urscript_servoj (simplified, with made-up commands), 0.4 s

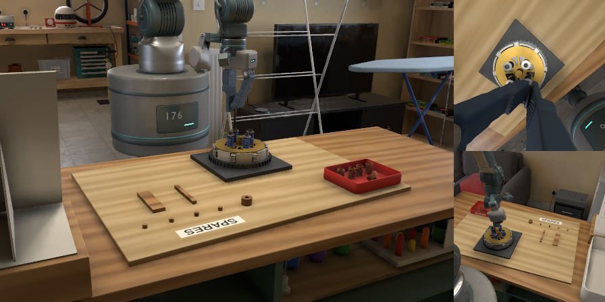R joints -3 26 125 0 28 -110, 462 24 165, 1 0 -100, -92 -40 -1, 4. Torso joints 249. Base. Camera 1463 -563 431, -82 47 -32, 49 87 1
servoj([-0.0566, 0.4494, 2.1861, -0.0062, 0.4967, -1.9205])
rq_move(245)
set_torso([0.249])
set_base([0.000, 0.000, 0.0000])

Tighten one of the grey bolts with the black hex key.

servoj([-0.0573, 0.4394, 2.2113, -0.0034, 0.4785, -1.2943])
rq_move(255)
set_base([0.000, 0.000, 0.0003])
